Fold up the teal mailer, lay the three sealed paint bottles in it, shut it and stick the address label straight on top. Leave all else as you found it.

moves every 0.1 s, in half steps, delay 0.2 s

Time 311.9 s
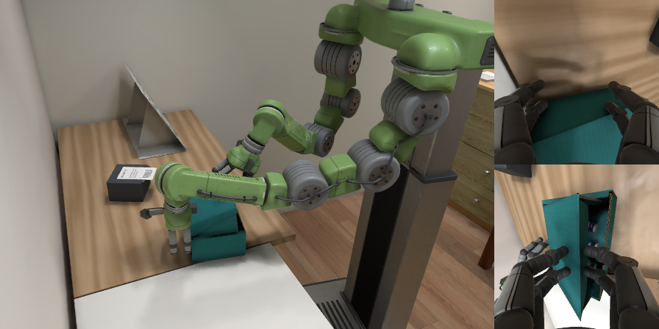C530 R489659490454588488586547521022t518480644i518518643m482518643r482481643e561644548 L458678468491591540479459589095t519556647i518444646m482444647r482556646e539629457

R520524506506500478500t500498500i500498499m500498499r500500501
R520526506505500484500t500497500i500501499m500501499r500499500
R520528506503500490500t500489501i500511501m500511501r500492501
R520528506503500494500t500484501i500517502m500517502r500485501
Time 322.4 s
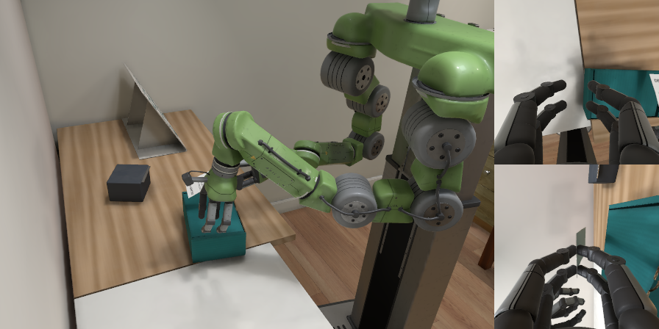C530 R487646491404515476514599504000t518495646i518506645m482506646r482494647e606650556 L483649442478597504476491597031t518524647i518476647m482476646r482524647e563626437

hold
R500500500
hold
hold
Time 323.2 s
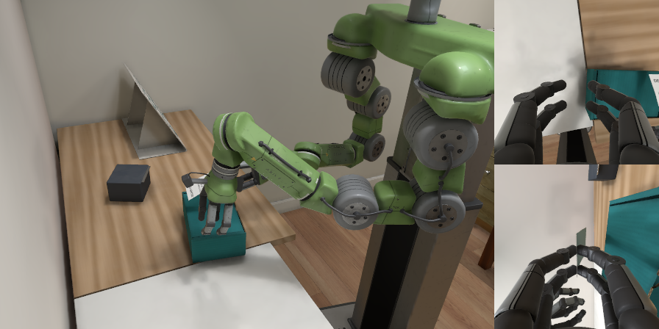C530 R487646490404514476514599504000t518495646i518506646m482506646r482494647e606650554 L483648442478597503476491597031t518524647i518476647m482476646r482524647e563626435

R506532501500500496500 L493506538500500496500
R508562501503502488500 L482512573499500492500
R506562503506502480500e500502504 L476514586499502490500e465478535
R502546502506500474500 L478514586499502490500
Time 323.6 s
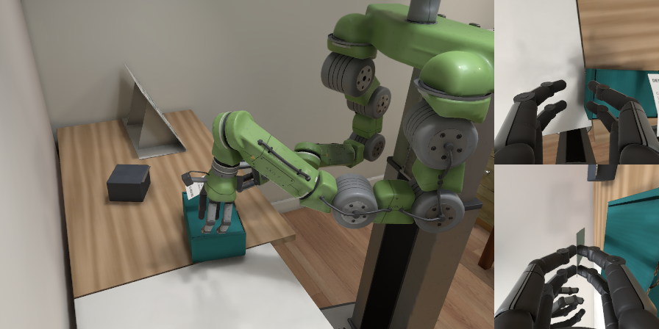C530 R488651491404517476516599504000t518495646i518506646m482506646r482494647e606650555 L482649448480598503476492597031t518524647i518476647m482476646r482524647e560625438

R502522498504500482500 L480514587499502490500
L480514587499500490500
R504498498 L481516583501500490500
L481520579501500490500
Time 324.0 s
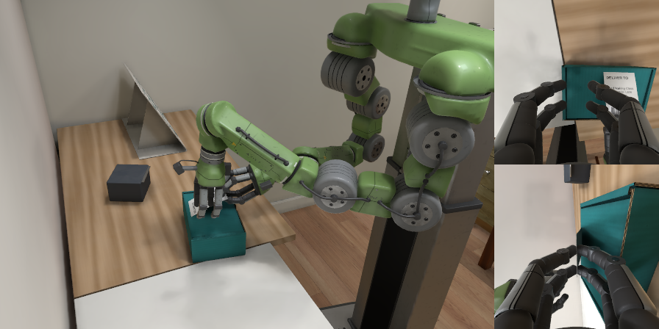C530 R488659491407530478529595507000t518495646i518506646m482506646r482494647e605651554 L477652464488599502476496597031t518524647i518476647m482476646r482524647e553621444

L480524573499500490500
R502500498500498498500 L482528565499502488500
R502508500503500486500 L491530537
R504514500506500476500 L499530510
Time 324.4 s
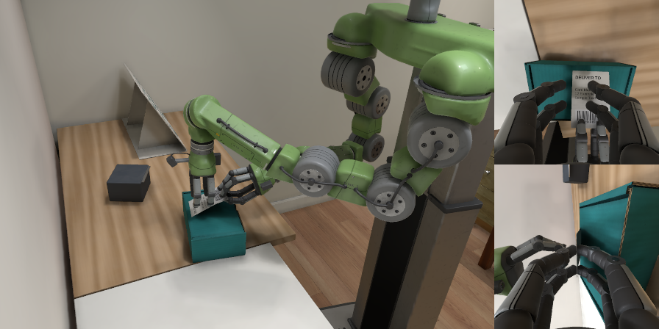C530 R488659491407531478530595507000t518495646i518506646m482506646r482494647e605651554 L473657482497600500476499597031t518524647i518476647m482476646r482524647e543617454

R508516497508500473500 L502530498
R508516497506500472500 L502526496
R506510499504498482500 L502520498
L502514498
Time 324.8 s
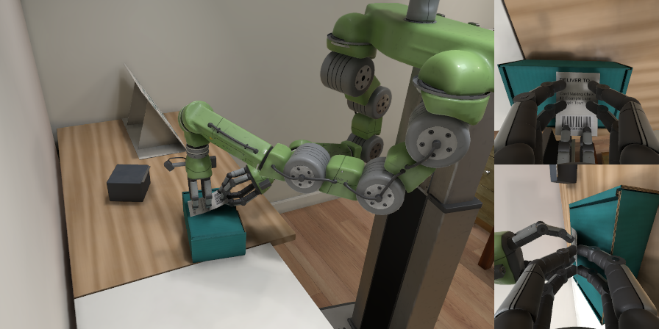C530 R489663492413544479543590510000t518495646i518506646m482506646r482494647e603651551 L472664487500600500477500597031t518524647i518476647m482476646r482524647e541618457

L502512500
Ri501490495m501488494r501515492 L504514498
L504514498
R502496498
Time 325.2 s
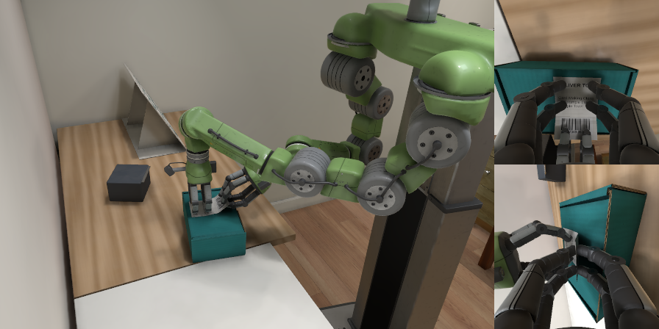C530 R489665492417552479550586512000t518495646i518506646m482506646r482495647e602651548 L471667487500600500477500597032t518524647i518476646m482476646r482523646e541620457

Lm500499501r500502501
hold
Rt500506497i501492497m501490495r501511494
R500494500500500498500t500502499i500497499m500497498r500504498
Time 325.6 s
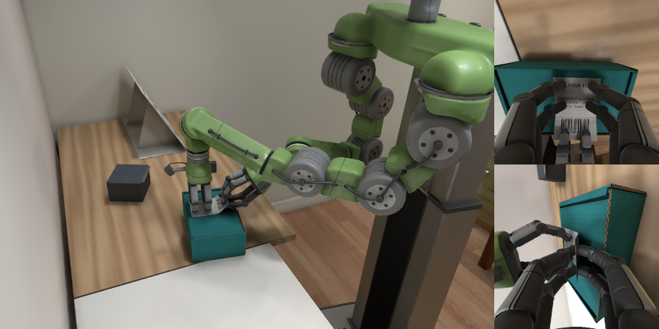C530 R489665491417552479550586512000t518495646i518506646m482506646r482495647e602651548 L471667487500600500477500597031t518524647i518476646m482476646r482523646e541620457

R500492498503500492500t500499500i500501500m500501500r500499500 Lm500499502r500503501
R498490498503500490500t500499500i500501500m500501500r500499500 Li500499501
R498490498503500492500t500498500i500502500m500501500r500498500 Lr500503501
R504492500503500492500t500498500i500502499m500501499r500497500
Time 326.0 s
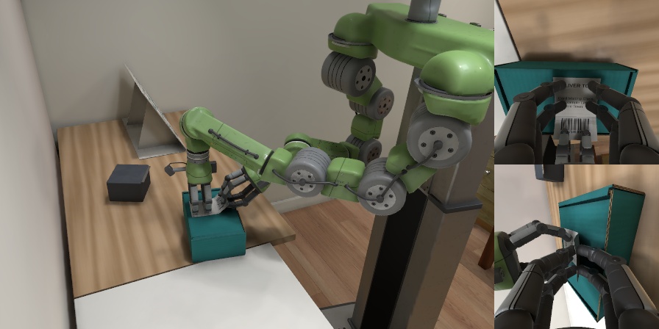C530 R489664491419555480554583513000t518493646i518508646m482508647r482494647e601651547 L471667487499600500477499597031t518524647i518476646m482476646r482523646e541621457

R508494501501500494500t500494500i500505500m500504499r500492500 Lr500499500
R512496501501500494500t500494500i500507500m500504498r500492500
R516496503501500494500t500495500i500508500m500503498
R518496504500500496500i500506500m500500497 Lt500501500
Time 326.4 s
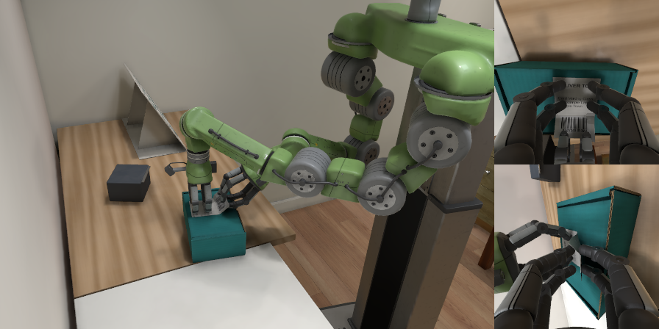C530 R490664491422560481558580514008t518489647i518513646m482515648r482490646e598651544 L471667487499600500476500597031t518524647i518476646m482476647r482525647e541621457

R522496504501500494500
R526496504501500492500t500499500m500497496 L504512496
R528496504501498492500i500503501m500496496e505498506 Li500499502
R532494507503498490500m500496495e504500504 Lm500499500
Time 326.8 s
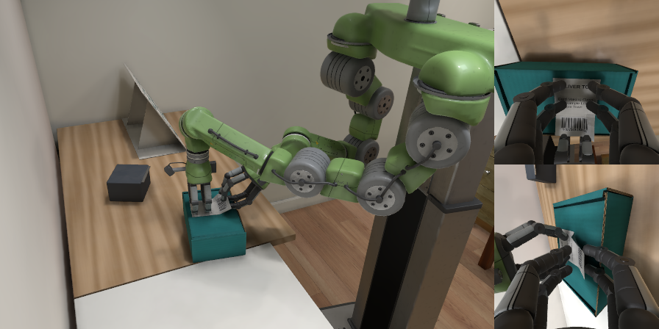C530 R491664492424563482561578514017t518486647i518518646m482519649r482485647e598651545 L471667487499600500476500597031t518524646i518476646m482476647r482524647e541621457

R532492507503498488500i500500501m500497498e500500502 L506512497500500498500
R518498502i500496500m500500501e494504495 Lm500498500
R506500501501500494500m500500502e494506495 Li500497502
Rm500500502e494504495 Li500496502m500499500
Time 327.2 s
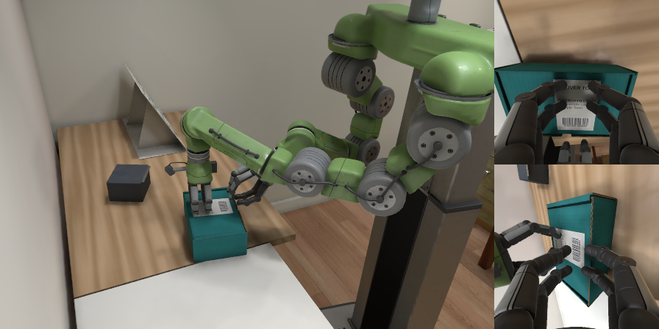C530 R497663493429568483566573516019t518485647i518520647m482515644r482485647e599650546 L471667487499600499476500597030t518524647i518478646m482476647r482524647e541621457

Ri500498500 Lm500501500
Lm500501500
Li500495502
hold
Lr500500499
R500500496 Lt500499500i500494502
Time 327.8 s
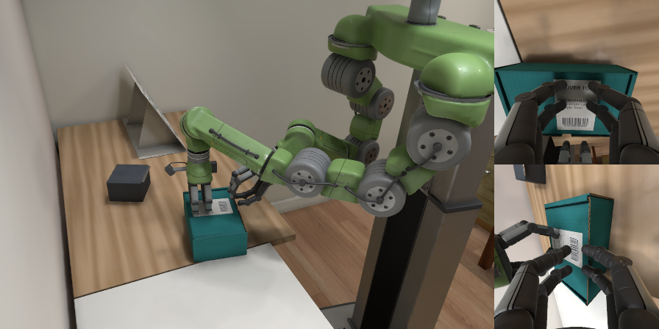C530 R498663494430569483568572516014t518485647i518515647m482515647r482485647e598651545 L471667487499600500476500597030t518524647i518478646m482476647r482524647e541621457

R498500496
hold
Li500493502r500500501
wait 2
R508476529502512496500t500494500i500505500m500506500r500494500 L502502496
R511454559503522492500t500497500i500503500m500503500r500497500 L504490496i500493502
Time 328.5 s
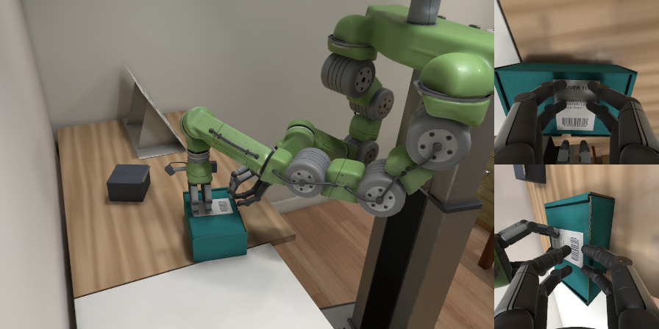C530 R497663493430569483568572516014t518485647i518515647m482515647r482485647e598652545 L471667487499600500476500597030t518524646i518477646m482476647r482524647e541621457

R504452567501526490500t500493500i500508500m500508500r500492500 L510478499
R492456566501526490500t500490500i500511500m500511500r500489500e478500458 L520470502t500501500i500499500
R472464564501524490500t500489500i500512500m500511500r500489500e452506446 L542480508i500504499
R450470562501522490500i500508500m500508500r500492500 L561496511
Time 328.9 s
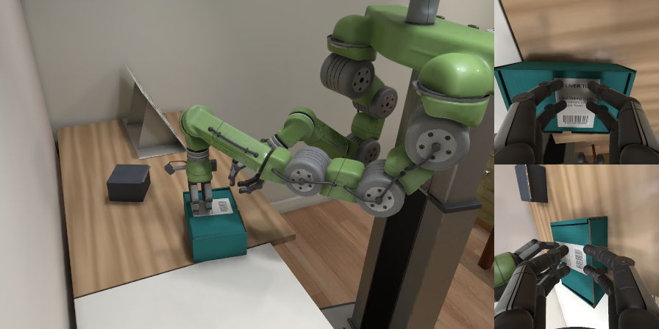C530 R498656504432573492572569508023t518481647i518519647m482519647r482481647e598649542 L472665487500600500476500597036t518523646i518471648m482476647r482524647e541620457

R440476563501522490500 L561506511i500504499
R441478561501522492500 L549514510
R439476561501522492500 L528520506
R443478557501520492500 L510524503
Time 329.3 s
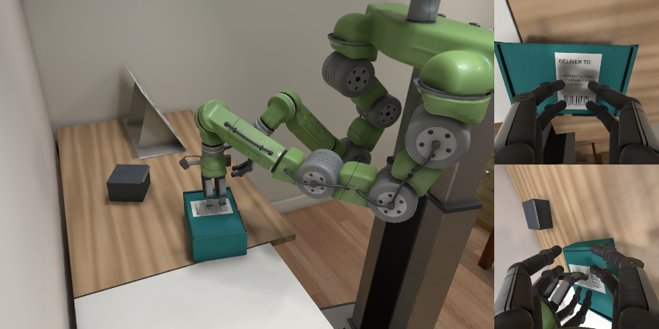C530 R489650518437578503578563495044t518470647i518530647m482530647r482470647e586649531 L483663489500600500476500597034t518524646i518475647m482476647r482524647e549622456

R465486535502514496500 L502522500
R491494509 L502514498
L504502498
R504498498 L504492498
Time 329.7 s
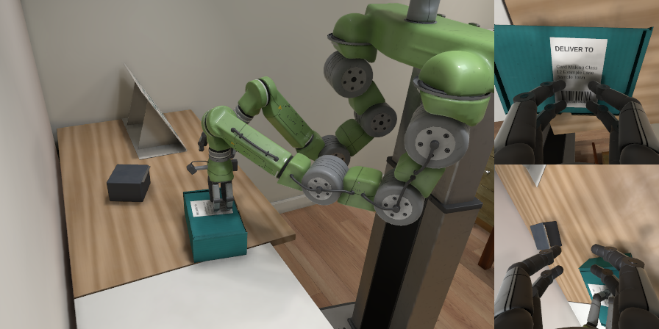C530 R477646529443581511580558484045t518470647i518530647m482530647r482470647e571646528 L486667490500600500476500597033t518524646i518476646m482476647r482524647e552625456

L502478498
L501462494500500502500t500502500i500497500m500497500r500503500
L506446474501500512500t500506500i500494500m500493500r500507500
Re500502500 L512436453500500524500e545490470
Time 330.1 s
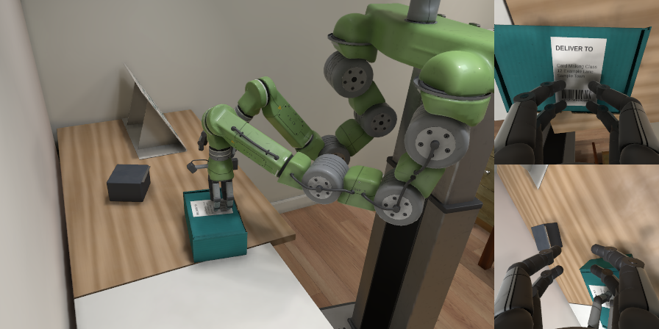C530 R477646530442581512579559484045t518470647i518530647m482530647r482470647e571646528 L486666490500600500476500597033t518524646i518476647m482476647r482524647e552624456

L508444434500498526500
L499458422500498524500
L491474413498498522500
L486480408498498520500
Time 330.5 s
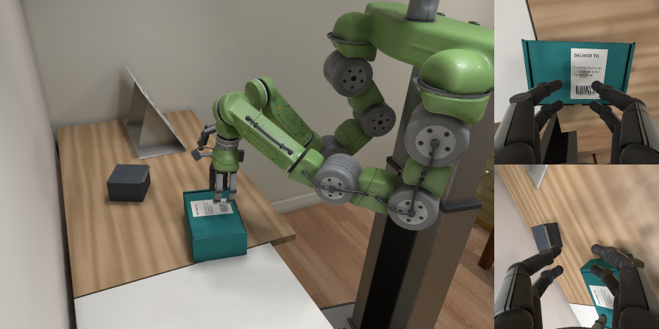C530 R477646529442581512579559484045t518470647i518530647m482530647r482470647e571646528 L486653479484599500476496597044t518530646i518470647m482470647r482530647e561623448

L484484408500498520500
L488486411498500520500
L489486417498500518500
L490486427499498516500
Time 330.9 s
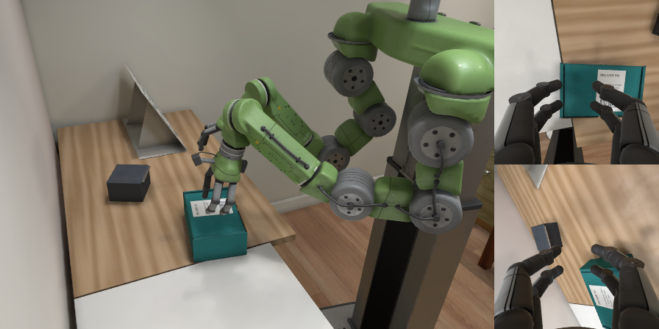C530 R477646529442581512579559484045t518470647i518530647m482530647r482470647e571646528 L483649462470595501476492597044t518530646i518470647m482469647r482531647e566627442

L494490449499498512500
L498496474
L499498490
hold
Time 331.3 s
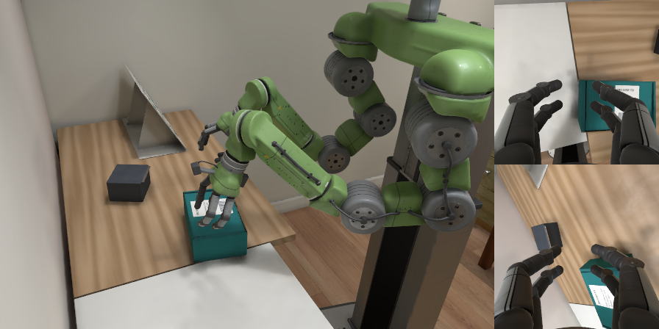C530 R477646529442581512579559484045t518470647i518530647m482530647r482470647e571646528 L480646447459591500476489597044t518530646i518470647m482469647r482531647e570631437

hold
hold
hold
hold
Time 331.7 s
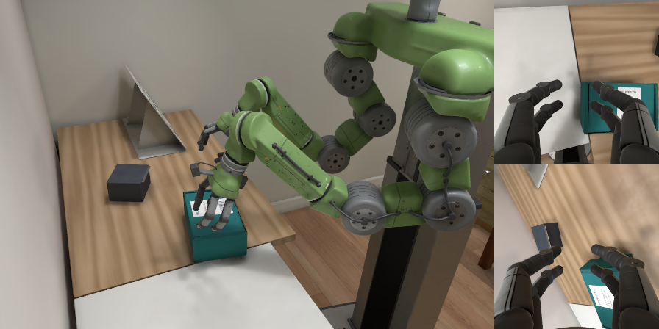C530 R477646529442581512579559484045t518470647i518530647m482530647r482470647e571646528 L480646445459591500476490597044t518530646i518470647m482469647r482531647e570631436

hold
R504498500
hold
hold
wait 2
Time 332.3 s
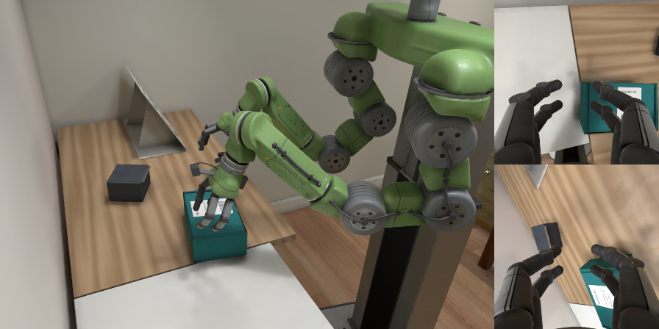C530 R477646529442581512579559484045t518470647i518530647m482530647r482470647e571646528 L480646445459591500476490597044t518530646i518470647m482469647r482531647e570631436

hold
hold
hold
hold
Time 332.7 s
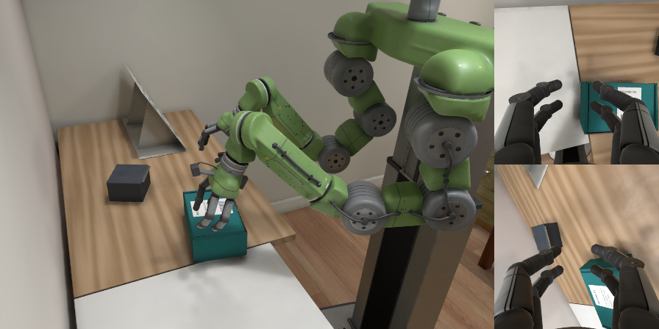C530 R478646529442581512579559484045t518470647i518530647m482530647r482470647e571646528 L480646445459591500476490597044t518530646i518470647m482469647r482531647e570631436

hold
hold
hold
hold
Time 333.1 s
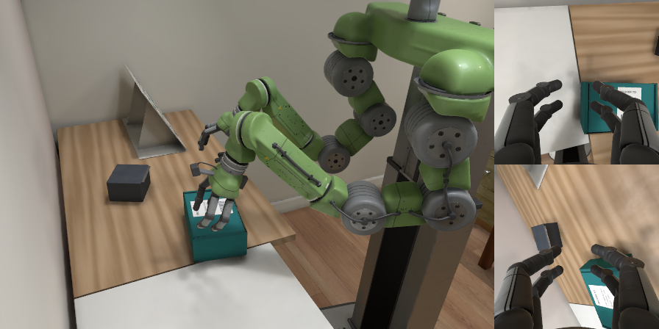C530 R477646529442581512579559484045t518470647i518530647m482530647r482470647e571646528 L480646445459591500476490597044t518530646i518470647m482469647r482531647e570631436

done
